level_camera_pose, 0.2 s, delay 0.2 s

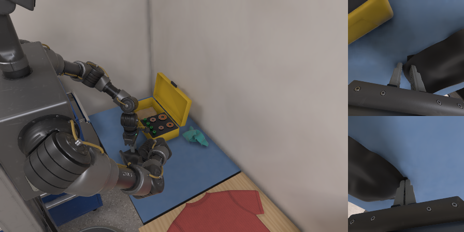R -86 1058 776, 1 100 6, 98 0 -19, 1. L -195 1059 955, 3 100 -3, -17 -2 -98, 20. Base. Camera 1072, 2 65 76, 100 -3 0
R479764444501600506598500481001 L451765489503600497483498402020 B500500500

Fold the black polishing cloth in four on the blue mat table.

R479765444501600506598500481000 L451765487504600496483497402010
